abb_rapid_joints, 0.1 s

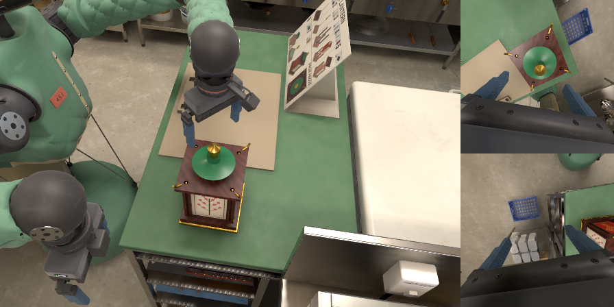R joints 24 119 -5 110 122 -99 15, 491 -628 277, 0 0 -100, 0 100 0, 110. L joints 116 -6 -80 68 112 -105 -147, 670 -328 314, 0 1 -100, -73 -69 0, 110. Torso joints 475. Base. Camera 717 -836 896, -1 61 -80, 100 7 4
T_ROB_R: MoveAbsJ [23.5,118.8,-5.1,110.0,121.9,-98.7,15.2], vmax, fine, tool0;
T_ROB_R: g_MoveTo 110.0;
T_ROB_L: MoveAbsJ [116.3,-6.4,-80.3,68.4,112.4,-104.9,-146.6], vmax, fine, tool0;
T_ROB_L: g_MoveTo 109.5;
Set_torso [474.7];
Set_base [0.0,0.0,0.0];

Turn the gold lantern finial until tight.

T_ROB_R: MoveAbsJ [23.2,118.9,-4.8,110.0,122.0,-98.7,15.3], vmax, fine, tool0;
T_ROB_L: MoveAbsJ [117.0,-2.8,-79.4,72.1,113.7,-105.9,-145.9], vmax, fine, tool0;
